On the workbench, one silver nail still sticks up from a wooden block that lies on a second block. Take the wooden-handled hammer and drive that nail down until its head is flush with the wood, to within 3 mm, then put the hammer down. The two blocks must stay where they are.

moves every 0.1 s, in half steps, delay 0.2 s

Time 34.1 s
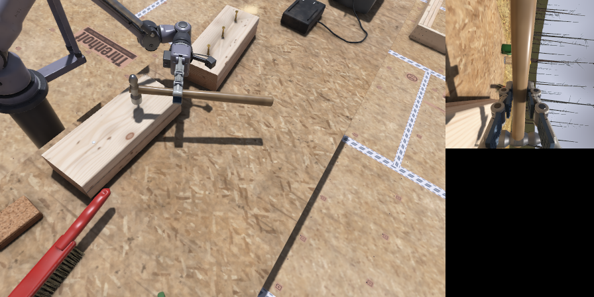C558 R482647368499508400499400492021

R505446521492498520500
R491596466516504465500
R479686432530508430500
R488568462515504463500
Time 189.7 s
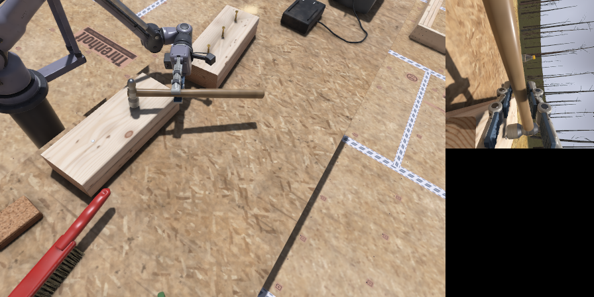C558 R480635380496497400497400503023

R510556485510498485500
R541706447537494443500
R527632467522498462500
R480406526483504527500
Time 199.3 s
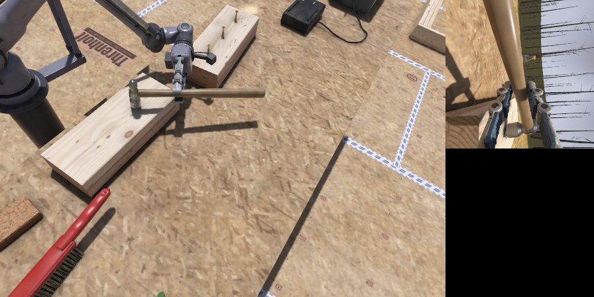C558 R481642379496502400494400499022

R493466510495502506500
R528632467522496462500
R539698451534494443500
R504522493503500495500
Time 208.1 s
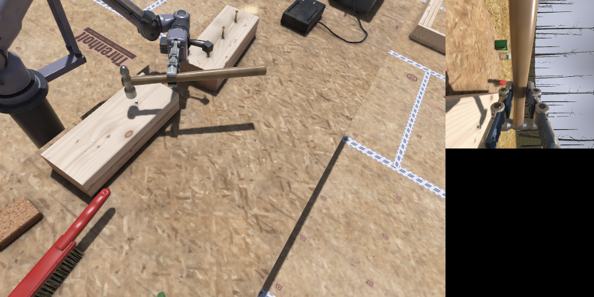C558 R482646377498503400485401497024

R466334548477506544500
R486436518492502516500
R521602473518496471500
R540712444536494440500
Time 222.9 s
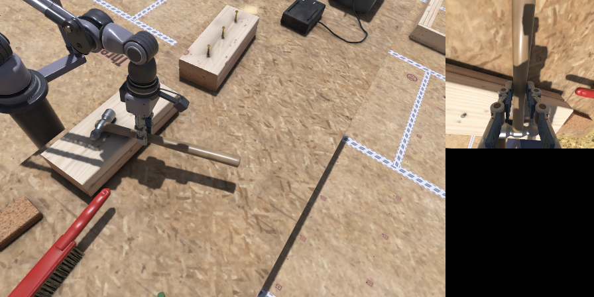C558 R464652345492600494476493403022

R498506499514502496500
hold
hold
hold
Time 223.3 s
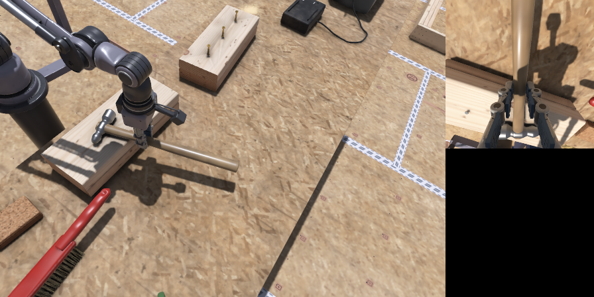C558 R464653345495600506474504404022

R500502500498500499510
hold
hold
hold
R500504500501500498500
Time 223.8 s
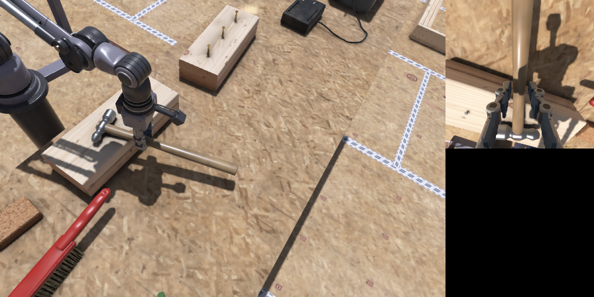C558 R464653345495600505474504404032

R502514501
R502522501503500499500
R502524501503500499500
R503520499
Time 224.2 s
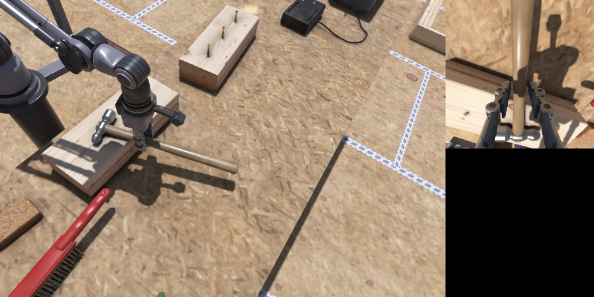C558 R464655345496600506474504404032

R503512499501500498500
R500504500
hold
hold
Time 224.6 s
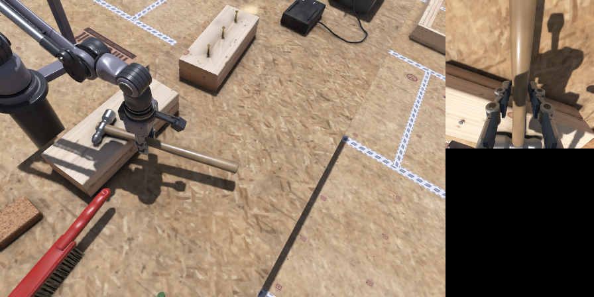C558 R464659345497600507474506404032

R500500500500500500468
hold
hold
hold
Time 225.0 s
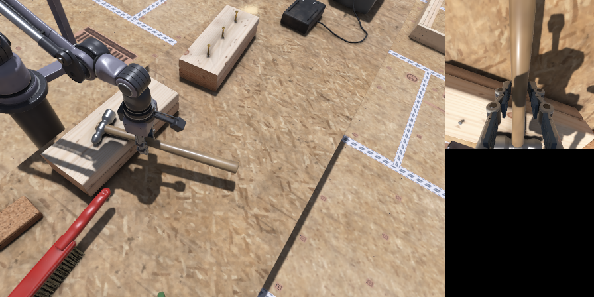C558 R464659345497600507474506404021

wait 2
R500494500492500503500
R500486500480498503500
R502478501469496507500
R502476501461496509500
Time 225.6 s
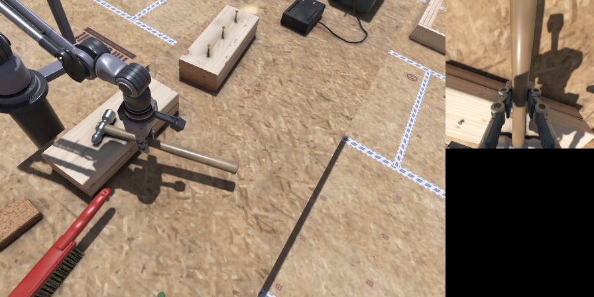C558 R464658345496600503474502403021

R501474503455494508500
R502474505452492509500
R501476507451490508500
R503476508451490508500
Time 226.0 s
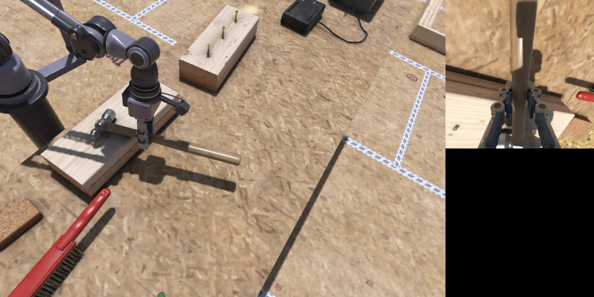C558 R464653345492596472479471407021

R506476514452490506500
R510478519452490506500
R514476525452490506500
R518472530452490504500
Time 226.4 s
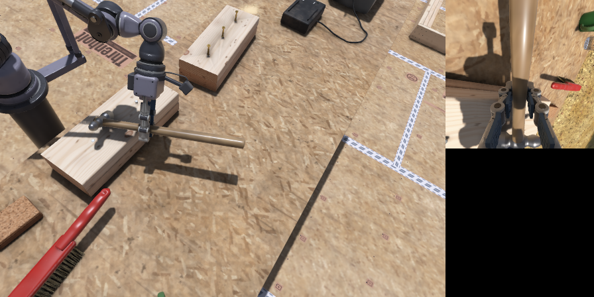C558 R465649347491581443487442420021

R523464537451490504500
R529458544451492504500
R534456552452494502500
R537460554450494501500
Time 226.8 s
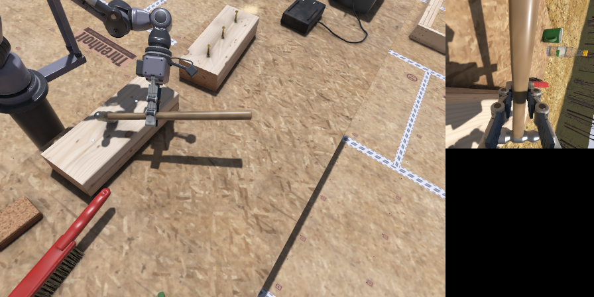C558 R470642355495551414494414450021

R538468556453496500500
R538476556457498500500
R532486546466500500500
R525494534475500500500
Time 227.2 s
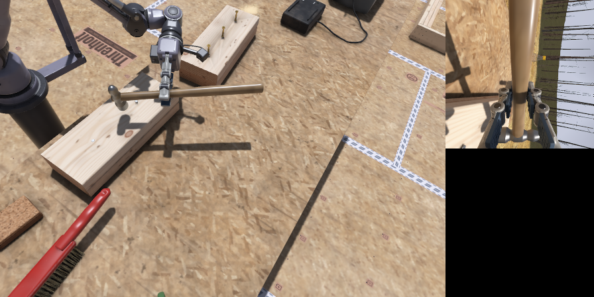C558 R478634367498517402495402483021

R514498516486500502500
hold
hold
hold
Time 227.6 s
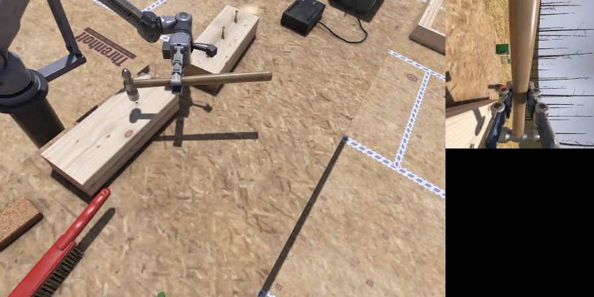C558 R482633373498501400495400499021

R500498500
R490474519492502511500
R475428552479504527500
R483494541491502509500
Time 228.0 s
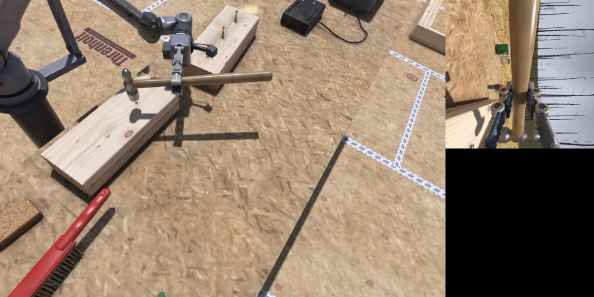C558 R481631374498499400497400501021

R516656479522498457500
R521658459524498454500
R493452510492502516500
R471328550476504546500
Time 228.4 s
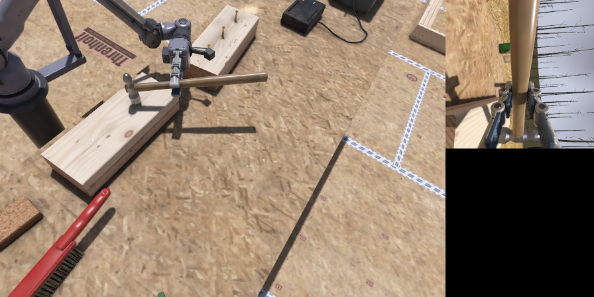C558 R482647375498503400486401498025

R477364540481504533500
R499504497500500496500
R527668453528494451500
R526678450530494448500
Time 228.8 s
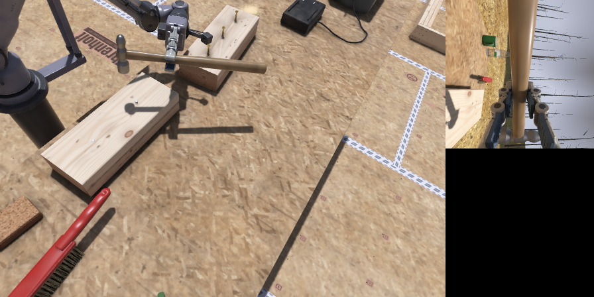C558 R478627381496493400505400507021

R495472506496502507500
R472330549474506545500
R479356541479504536500
R498482504498502504500
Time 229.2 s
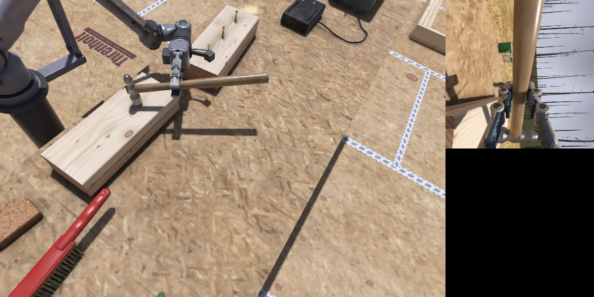C558 R479630380497494400502400506021

R523648460525496457500
R527688449532494444500
R498496499499500502500
R473332547476506546500
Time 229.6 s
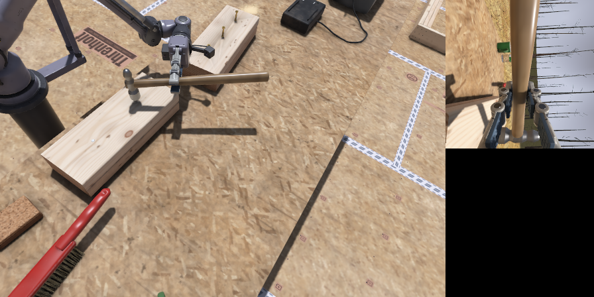C558 R482647375499503400485401497026

R476344546477506540500
R494464511494502508500
R521632464521496459500
R529698445535494442500
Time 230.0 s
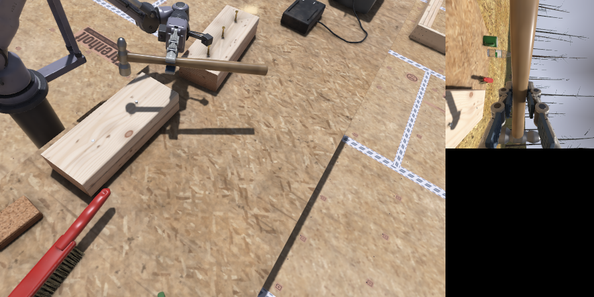C558 R478625381496492400506401508021

R502522492505500496500
R476340546475504543500
R474336550474504541500
R490448515492502511500
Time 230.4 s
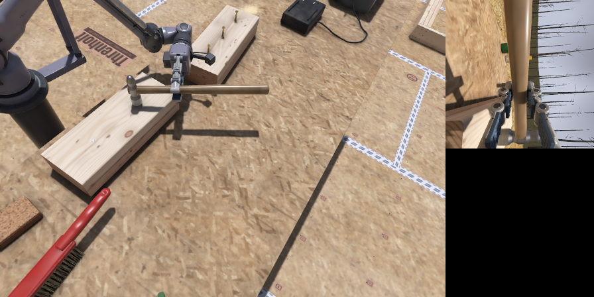C558 R480632379497495400501400505021

R518618466520496466500
R532706444536494440500
R507544488507500488500
R475346543475506543500
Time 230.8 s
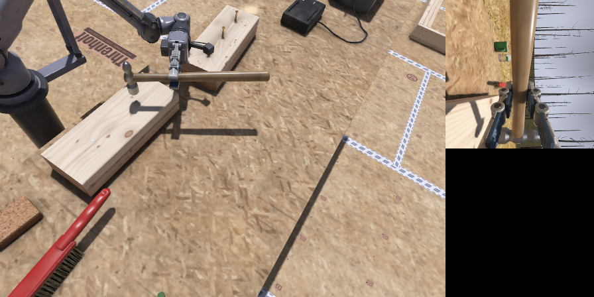C558 R481642376498502400489401499021

R472332549474504545500
R488432519491502518500
R517602473516496470500
R532712442534494439500
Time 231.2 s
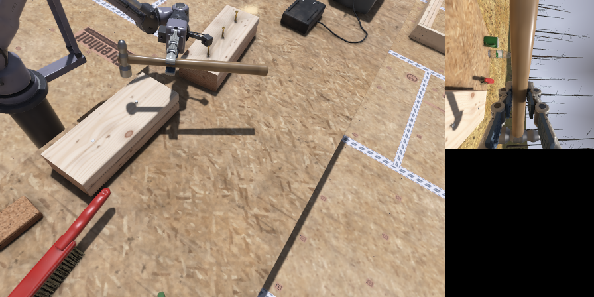C558 R478624381496492400507401508021

R509570478510500481500
R477360540480506542500
R473328551476506546500
R486420522
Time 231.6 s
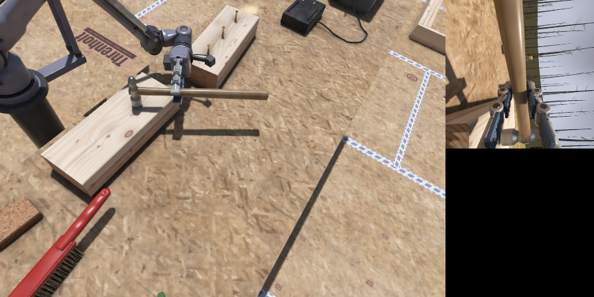C558 R480634379497495400499400505022

R513586475516498474500
R532712442535492437500
R513590475514496473500
R479370536480506539500
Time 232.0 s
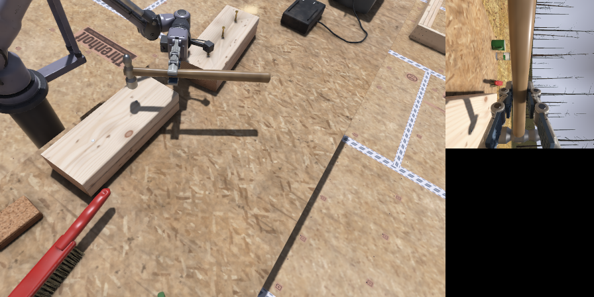C558 R482645375498503400485401497024

R470322552473506547500
R484406526485504524500
R511572479511498479500
R532712442536492440500
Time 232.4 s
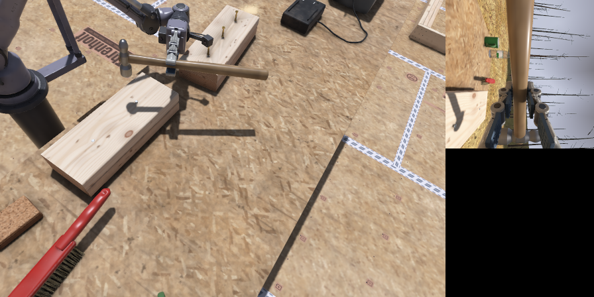C558 R478623381496491401508401509021

R516610470519496469500
R481384533480504534500
R470318552470506549500
R482396529482506529500
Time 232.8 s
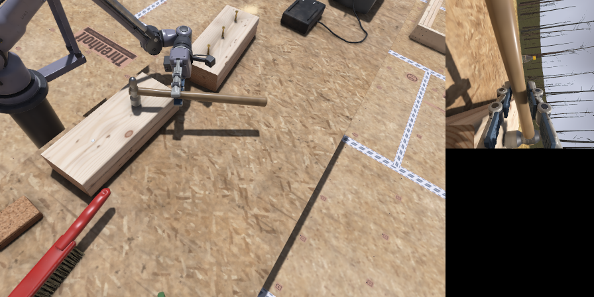C558 R480636378497497400496400503023

R508556484508500484500
R532706444535492442500
R519628465521496464500
R483402527483504527500
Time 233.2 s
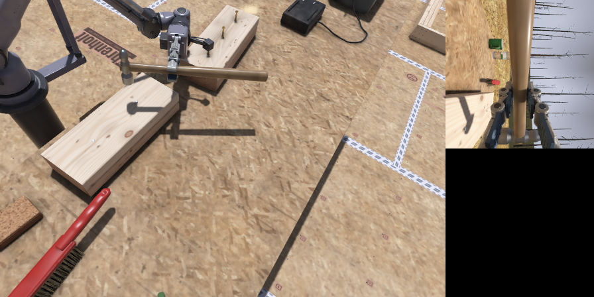C558 R482644376498503400487401497023

R472318553471506550500
R480380534481504533500
R506538489506498489500
R529696445532494444500
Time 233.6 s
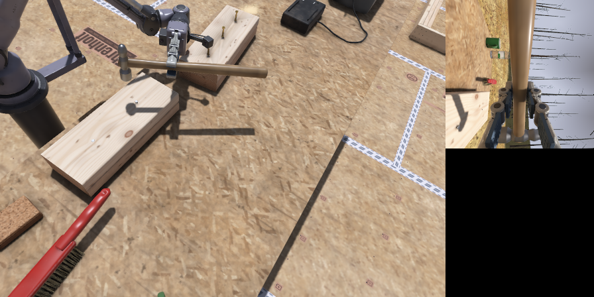C558 R478623382496491401508401509021

R527666449531494446500
R505468496505498494500
R491376522493500512500
R492418516494500508500
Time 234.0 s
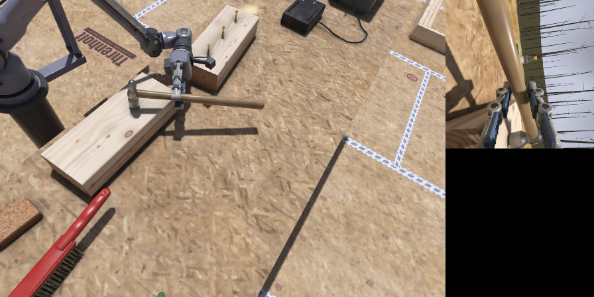C558 R482642375499505400486401496022

R498474504
hold
hold
R485458524484504526500
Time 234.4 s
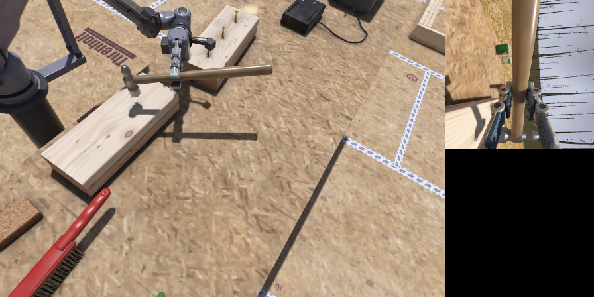C558 R481632377499502400489401498021

R479446536478508538500
R499574493505502496500
R525698439528496447500
R509568475508500481500
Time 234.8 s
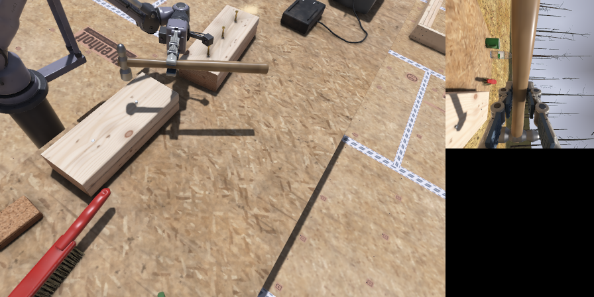C558 R480633379496497400498400503021

R478362547482506543500
R473332560479506548500
R487426525492504520500
R514588469514498473500
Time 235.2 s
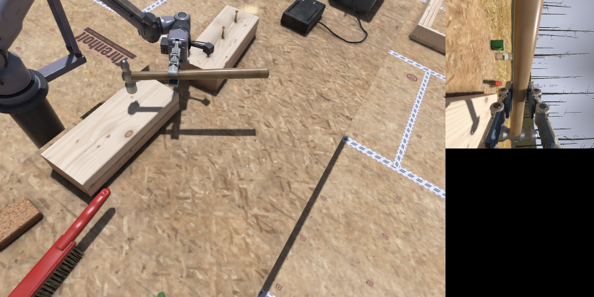C558 R478625382496492400507401508021

R533712429533492436500
R512588468512498473500
R479374543482506538500
R474326563476506551500
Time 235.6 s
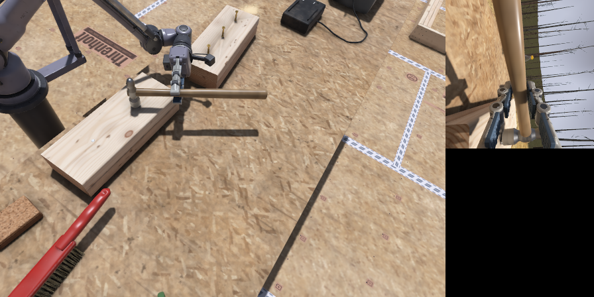C558 R481646374497502400486401498025

R483408532
R511572474511498479500
R532710431533492438500
R516610461515496467500
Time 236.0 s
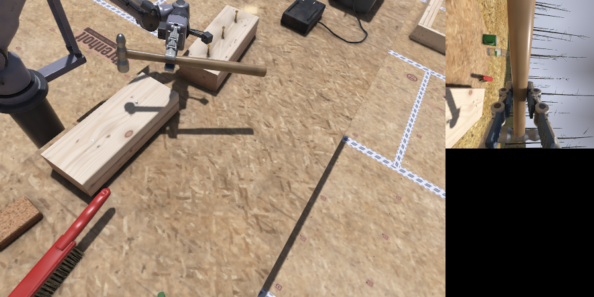C558 R479631380496496400501400504021

R481392535482504534500
R474324563474506550500
R481396535485504528500
R508554480508498484500
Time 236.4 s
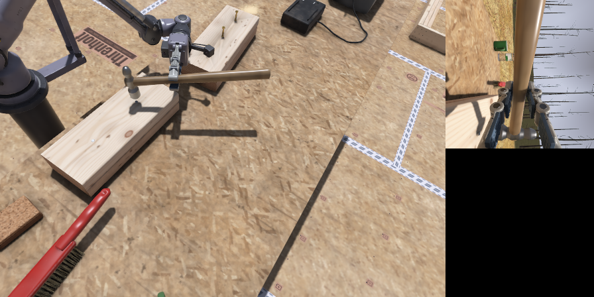C558 R478626382496493400505400507021

R531704433532494440500
R519632456518496462500
R483406532485504528500
R474322563475506552500
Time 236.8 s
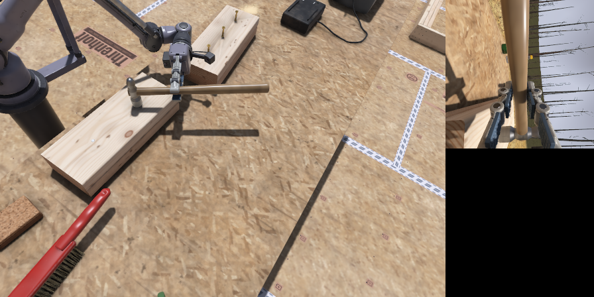C558 R481647374497503400485401497026

R481384540482504534500
R506538485504498488500
R529694436530494443500
R522644450522496457500
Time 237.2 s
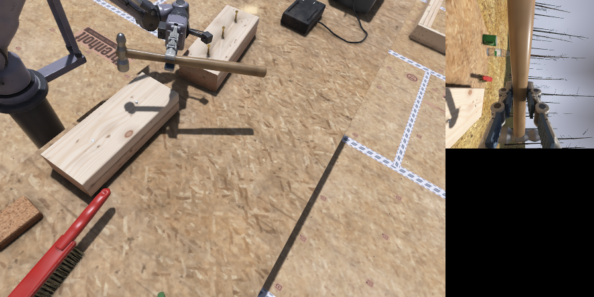C558 R479629381496494400503400506021

R488426523488504523500
R472324562475506548500
R479374543482504534500
R504518493504498493500
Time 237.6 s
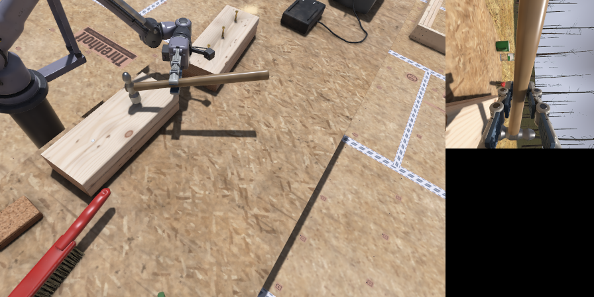C558 R479628381495493400504400507021

R526678441526494446500
R523660447523496451500
R493450514492502516500
R473328560478506547500
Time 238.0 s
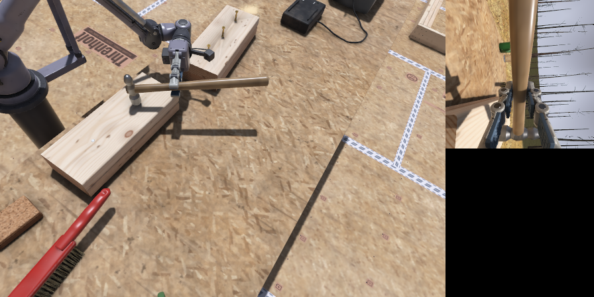C558 R482647374497502400486401498026

R477364549481504535500
R500500500499500497500
R526662446524494449500
R526674441526494446500
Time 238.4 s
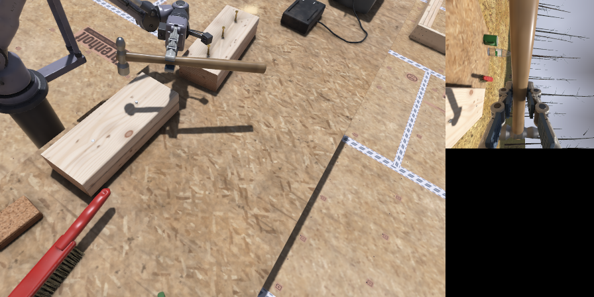C558 R478627382496493400505400506021

R495474506495502509500
R473330560478506547500
R477354553480504537500
R497484505497500501500
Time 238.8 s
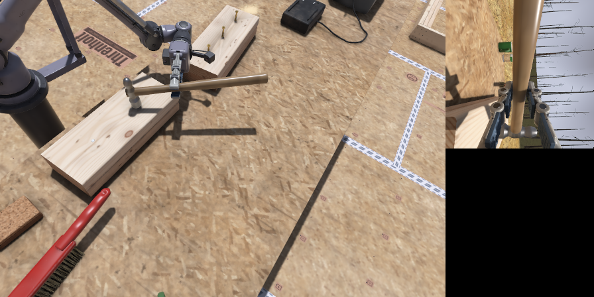C558 R479630381496494400503400505021

R522646450521496455500
R526684437527496444500
R500496500498502504500
R476334559478506547500
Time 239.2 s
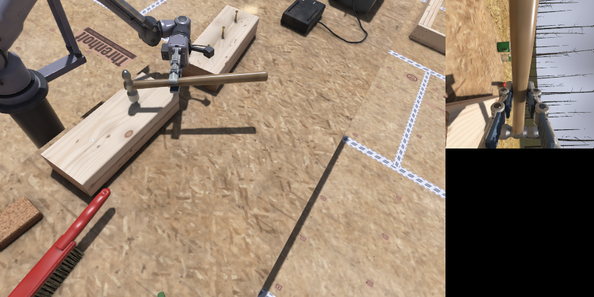C558 R482647374497503400485401498025

R476346555479504541500
R494468511496500507500
R521628457520496461500
R529694436531494442500
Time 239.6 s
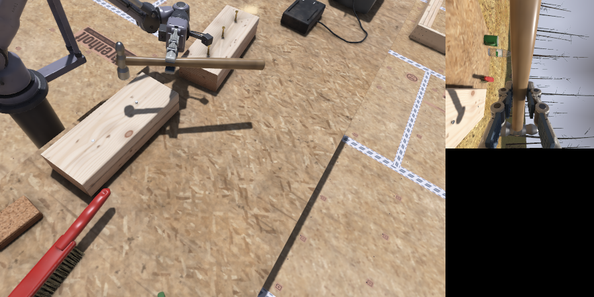C558 R478624382495491400508401508021

R503522490503500495500
R474340554478506547500
R474338559478504543500
R491450518493502512500
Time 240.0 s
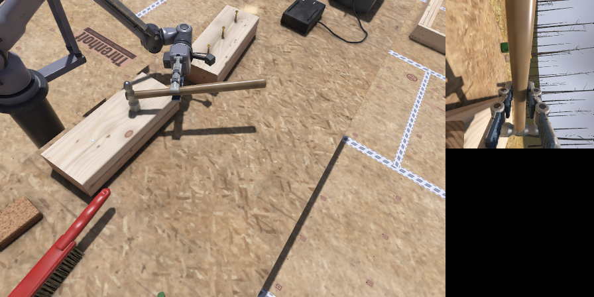C558 R479632380496495400501400505022

R518614462516496465500
R529702432530494439500
R504542484506498489500
R477348553480506546500
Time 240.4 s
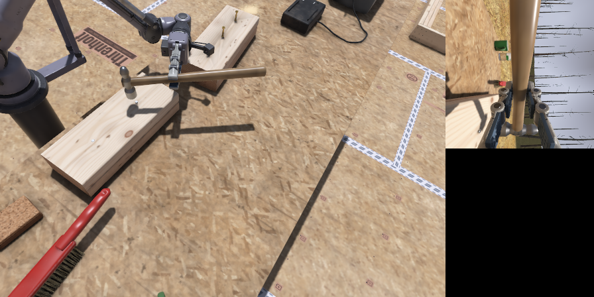C558 R482647375497502400484401498025

R476332559479506545500
R489436521492502516500
R515598467514496469500
R532710431533492436500
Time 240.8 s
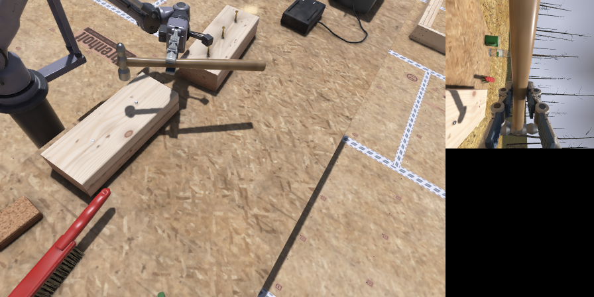C558 R478625382495492400507401508021

R518590457519496465500
R496408512499500511500
R491376529492500519500
R493442512495500509500
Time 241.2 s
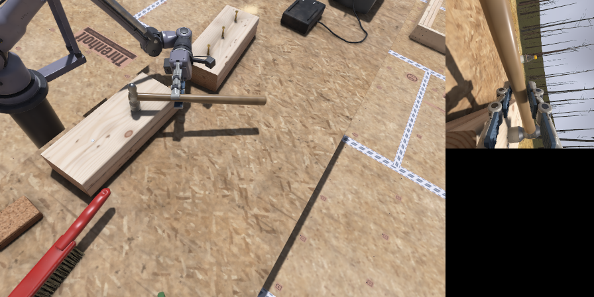C558 R482639375498503400486401497022

hold
hold
R483454527487504520500
R471440543481506531500
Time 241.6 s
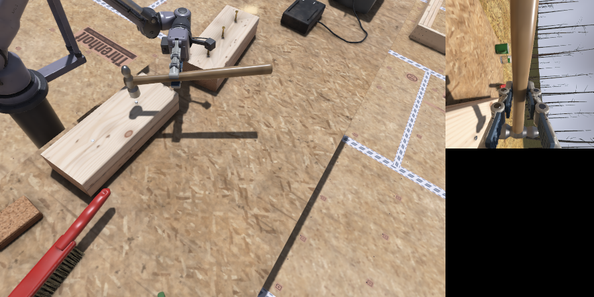C558 R481632377498501400489401499021

R496572500506500489500
R522698449528496447500
R509568478508500481500
R479360541480506542500
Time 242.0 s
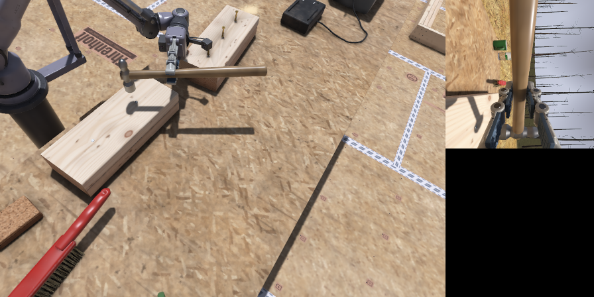C558 R480645377498503400482402497025

R474330554476504546500
R488424523489502521500
R514588473514498473500
R532716435535494437500
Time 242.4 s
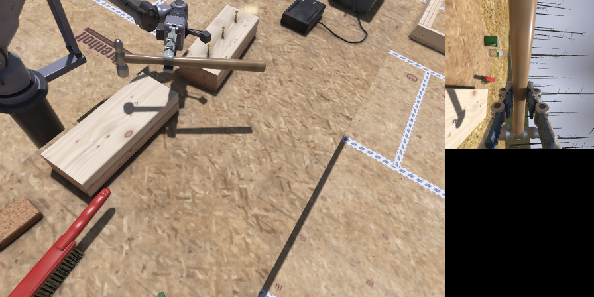C558 R477623383495491400506401508021

R510592472514498473500
R480372539480504539500
R475324557472506549500
R483406527484504526500
